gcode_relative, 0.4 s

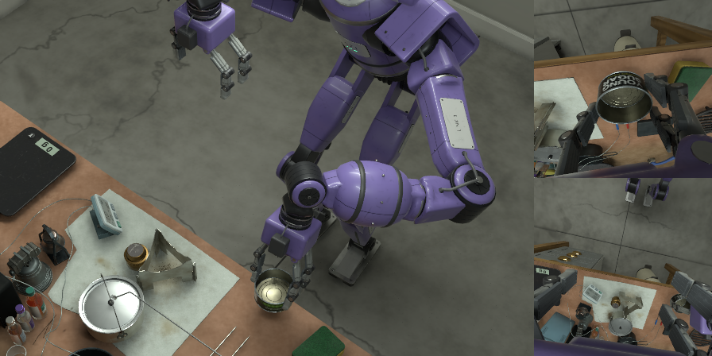R 512 -88 350, 0 0 -100, 0 100 0, 128. L 692 230 92, 38 4 -92, -11 99 0, 76. Camera 1345 662 1492, -49 -35 -80, -61 79 3

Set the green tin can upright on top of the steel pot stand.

T1 G91 G1 X-0.7 Y0.3 Z37.6 A-0.1 B-0.2 C0.0 S128.0
T2 G91 G1 X0.7 Y0.1 Z37.7 A0.0 B0.0 C0.0 S66.7
